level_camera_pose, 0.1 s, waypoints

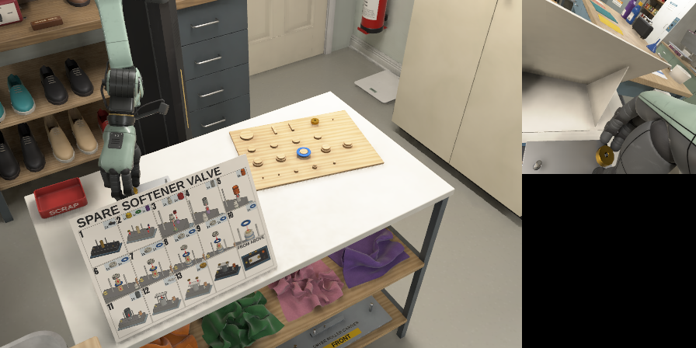R -335 888 958, 1 100 0, -14 0 -99, 34, tips 20 30 149, 31 83 150, 8 83 150, -13 48 79. Base. Camera 1042, -1 66 75, 100 1 0
R416722489501600500486500401034t500500500i500500500m500500500r500500500 B500500500

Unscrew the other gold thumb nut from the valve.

R417722489500600500467500405034m500501500
